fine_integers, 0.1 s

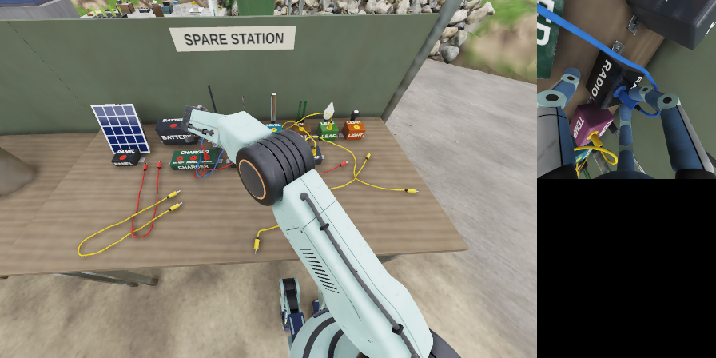R 690 399 83, 73 1 -68, 68 0 73, 55, tips 0 -78 147, 15 4 146, -11 5 144. Base. Head -3 54. Camera 55 206 582, 58 -3 -81, -5 -100 0
69025,39863,8292,17314,17467,7711,5482,0,-7789,14733,1550,376,14570,-1141,484,14402,0,0,0,-502,9492

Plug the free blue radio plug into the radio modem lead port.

69069,39764,7435,17364,17523,7575,3968,0,-7810,14726,-474,-133,13553,607,-112,13449,-14,10,-1,-517,9469
